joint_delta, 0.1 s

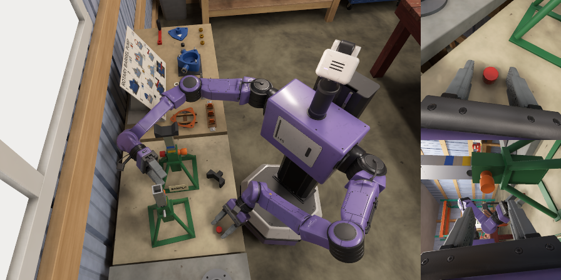R joints 93 53 80 62 149 97 -48, 600 -234 182, 0 99 -14, 24 -13 -96, 54. L joints 103 22 61 117 -124 -86 -45, 532 10 21, 81 -9 -57, -11 -99 -1, 54. Torso joints 605. Base. Camera 743 238 1114, -35 -43 -83, -75 66 -3

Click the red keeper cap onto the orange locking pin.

L500500500499500500500460 B500500500
